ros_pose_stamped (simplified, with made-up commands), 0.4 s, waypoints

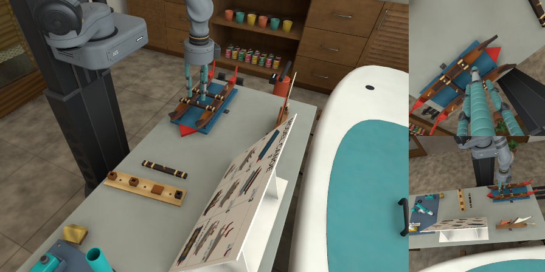R 392 115 129, -1 0 -100, 4 -100 0, 47. Base. Camera 769 -627 685, -31 66 -68, 90 44 2
pose: {position: {x: 0.3917, y: 0.1154, z: 0.1286}, orientation: {x: -1.000, y: -0.018, z: 0.003, w: 0.002}}
gripper: {position: 0.0465}
base: {forward: 0.0000, left: 0.0000, turn_left: 0.000}

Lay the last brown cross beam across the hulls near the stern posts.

pose: {position: {x: 0.4048, y: -0.0456, z: 0.1054}, orientation: {x: -0.999, y: -0.034, z: 0.004, w: -0.001}}
